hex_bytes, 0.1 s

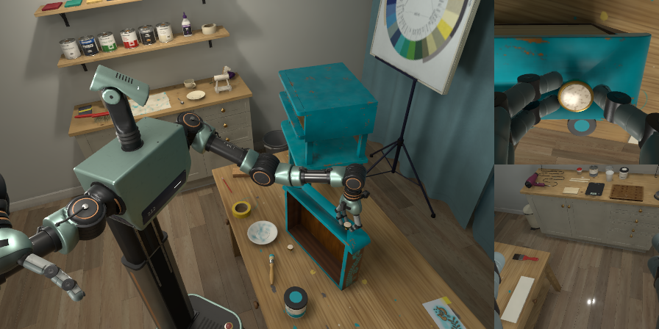R -371 463 247, 50 50 -71, -83 4 -56, 126, tips 0 -75 146, 12 74 147, -12 74 147. L 292 991 847, 0 100 0, 46 0 -89, 26, tips 0 22 146, 12 -20 146, -12 -22 146. Camera 1324, -5 62 78, 100 9 0

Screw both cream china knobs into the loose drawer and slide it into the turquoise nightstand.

8008008008008008000008008008008008008008008008008008008008057FCA9FEE88007D97F080081C7F18008147F1
